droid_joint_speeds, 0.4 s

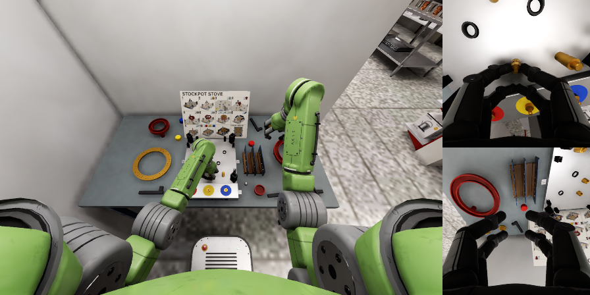R joints 4 -19 92 56 119 149 29, 528 -231 320, 28 -2 -96, 7 100 0, 30, tips 18 -23 146, 18 23 147, -18 23 147, -18 -23 147. L joints -19 -25 86 25 32 -103 122, 456 70 58, 0 0 -100, -32 -95 0, 10, tips 19 12 146, 18 -14 146, -18 -5 143, -18 6 143. Torso joints 807. Base. Head 0 55. Camera 106 -1 823, 57 0 -82, 0 -100 0

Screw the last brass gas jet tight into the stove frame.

[0.00, 0.00, 0.00, 0.00, 0.00, 0.00, 0.00, 0.76, 0.000, 0.000, 0.000, 0.000, 0.000, 0.000, 0.000, 0.000, 0.000, 0.000, 0.000, 0.000, 0.08, 0.14, -0.24, 0.19, 0.06, -0.12, -2.16, 1.00, 0.000, 0.000, 0.000, 0.000, 0.000, 0.000, 0.000, 0.000, 0.000, 0.000, 0.000, 0.000, 0.000, 0.000, 0.000, 0.000, 0.00, 0.00]
